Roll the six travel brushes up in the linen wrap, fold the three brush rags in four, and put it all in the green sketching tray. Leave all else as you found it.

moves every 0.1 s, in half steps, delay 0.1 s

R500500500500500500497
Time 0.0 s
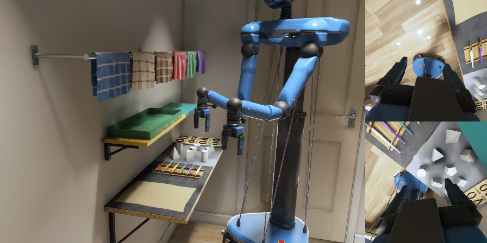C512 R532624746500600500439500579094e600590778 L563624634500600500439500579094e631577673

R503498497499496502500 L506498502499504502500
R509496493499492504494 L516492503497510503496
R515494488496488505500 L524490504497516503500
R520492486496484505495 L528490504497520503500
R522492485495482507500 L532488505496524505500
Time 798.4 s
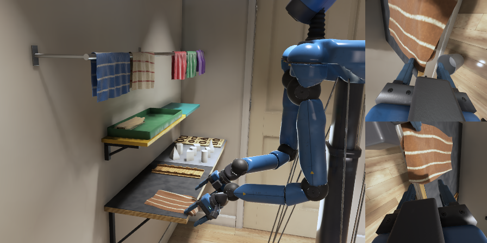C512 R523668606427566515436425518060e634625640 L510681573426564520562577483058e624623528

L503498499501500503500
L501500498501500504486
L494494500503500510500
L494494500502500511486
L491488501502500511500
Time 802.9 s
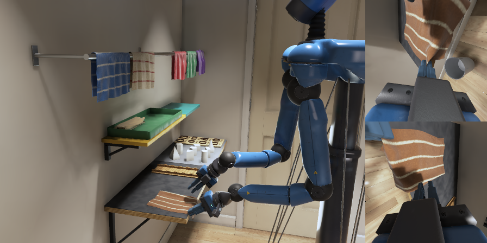C512 R510663607431571515431430519009e622624634 L510675574418553523551585486003e626622526

R463492504499502496500
R463494504499500496500
R462500506499500496500
R459506507500502494500
R457510506500502494500
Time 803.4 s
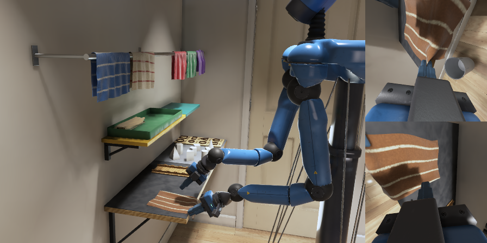C512 R500661608435574515428433520000e611621631 L510675574418553523551585486003e626622526

R457512506500502494500
R459516507502502494500
R462516506501502496500
R471516504499500496500
R478514503
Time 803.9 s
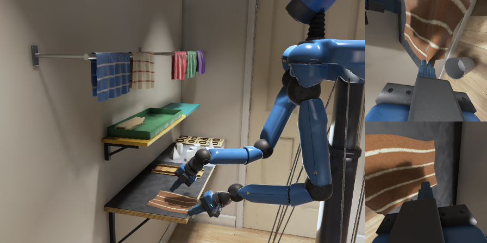C512 R488665610440578517425437521000e599616627 L510675574418553523551585486003e626622526

R487514502
R491514501
R496514501
R496514501500502500500
R496512501
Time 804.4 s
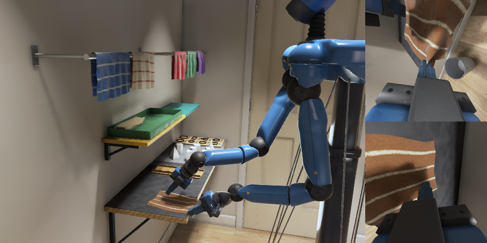C512 R484670610441579516424438521000e594614627 L510675574418553523551585486003e626622526

R496512499
R498512499
R498512499
R497508501
R497506501
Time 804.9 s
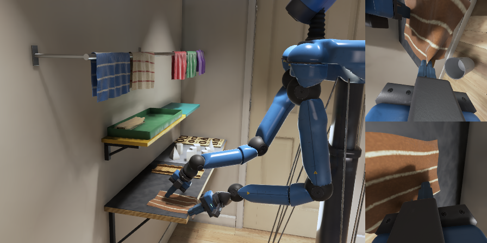C512 R483673610441579517424438521000e593613626 L510675574418553523551585486003e626622526

hold
hold
hold
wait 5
R498502499 L503494503
R496502501 L504486508
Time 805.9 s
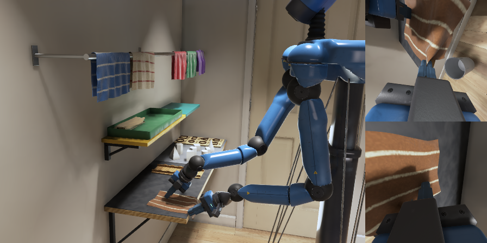C512 R483674610441579517424438521000e592613626 L510675574418553523551585486003e627622526

R493500502 L502484511
R493498502 L502486511
R489498502 L504488514
R486500504 L503490516
R486500504 L502492518
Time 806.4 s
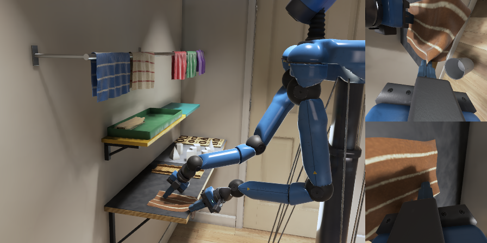C512 R480674611441579517424438521000e590612626 L511672577418553523551585486003e626622525

R487500502 L502492518
R487498500 L502492513
R489498500 L502494513
R491500501 L501498509
L500498506
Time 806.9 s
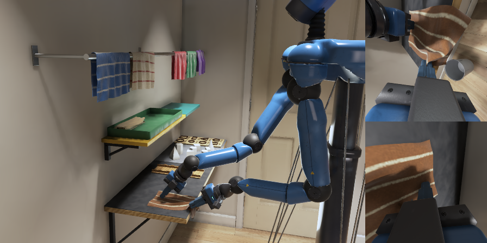C512 R477674611441579517424438521000e586609625 L511670582418553523551585486003e624622525

R497496501 L501496504
R501494503 L502496505
R504488506 L504494506
R508484507 L504492506
R507478509 L504490508
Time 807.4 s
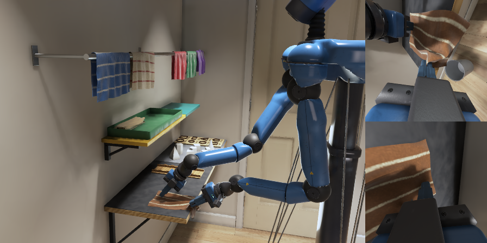C512 R477672612441579517424438521000e586610625 L512669583418553523551585486003e624622524

R507478511 L505488510
R507478511 L504486512
R507476509 L505488510
R507478509 L505488510
R507480509 L505490510
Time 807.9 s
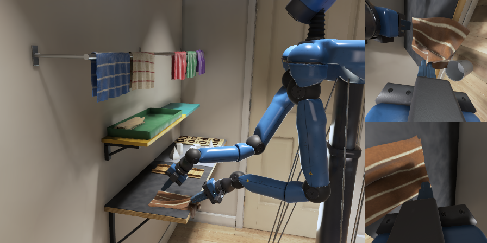C512 R479666615441579517424438521000e590612627 L513666586418553523551585486003e623623524

R504482508 L504492508
R502488505 L502494505
R501494503 L501496503
R502498501
hold
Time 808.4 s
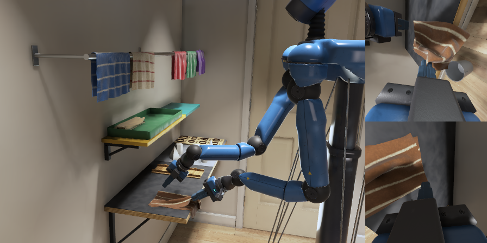C512 R480663616441579517424438521000e592613628 L514664587418553523551585486003e622623523

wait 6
R505506498
R510512495
R515516493
R516516491500498500500
R513518492
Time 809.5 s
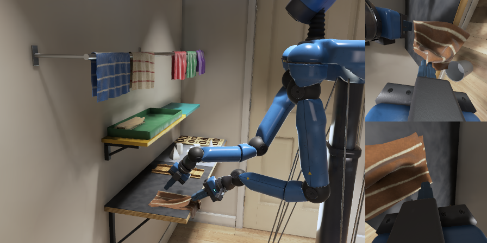C512 R482666615441579517424438521000e593614628 L514664587418553523551585486003e622623523

R508518494
R505518498
R503516499
R501514498
R501512498
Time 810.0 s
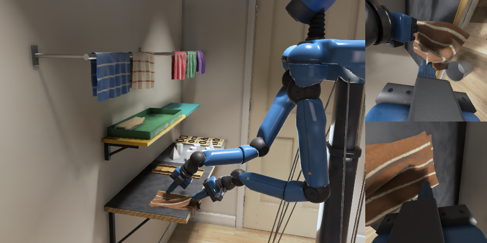C512 R484671614441579516424438521000e595615628 L514664587418553523551585486003e622623523

R501512498
R501512498
R501510498
R501506498
R502504501
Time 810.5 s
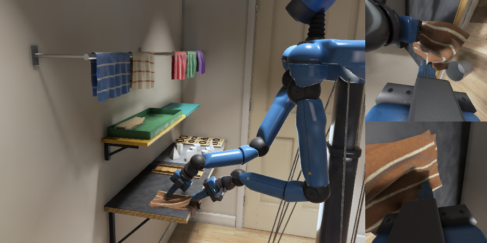C512 R484674614441579516424438521000e594615628 L514664587418553523551585486003e622623523

hold
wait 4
R498500499
hold
R500500500
hold
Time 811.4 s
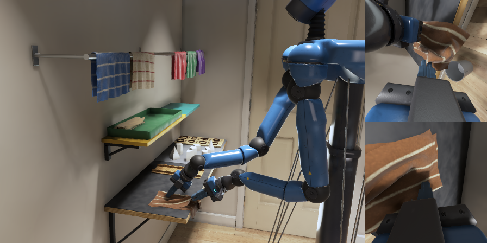C512 R484674614441579516424438521000e594615628 L514664587418553523551585486003e622623523

R500500500
R497502501
R496500501
R494500500500498500500
R491500501500496500500
R489498500500494500500
R487498500500494500500
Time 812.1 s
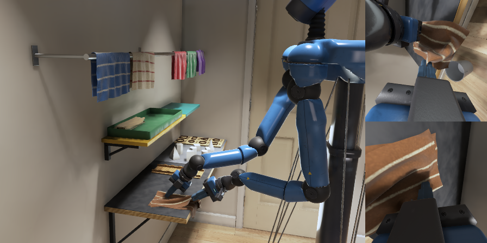C512 R483674614440579515424438520000e593614628 L514664587418553523551585486003e622623523

R487496500500494500500
R487496500500494500500
R489496500500494500500
R494496500500496500500
R496498499
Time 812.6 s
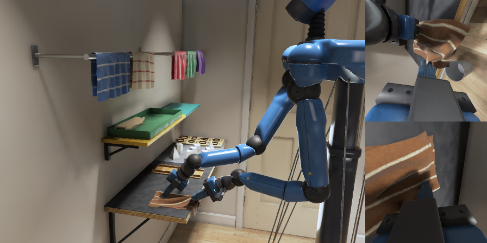C512 R479674614440579512423438515000e591613628 L514664587418553523551585486003e622623523

hold
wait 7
R500500500
R500502500
R500504500
R500504500
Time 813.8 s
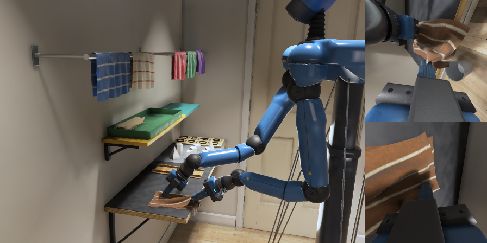C512 R479674614440579511423438514000e590612628 L514664587418553523551585486003e622623523

hold
R500502500
R497502501
R496500501
R493502502
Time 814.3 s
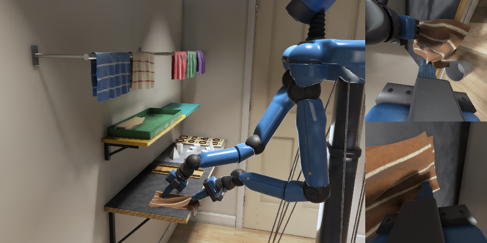C512 R478674614439579511423438514000e590612628 L514664587418553523551585486003e622623523

R489502502
R486500504
R486500504
R489500502
R491502501
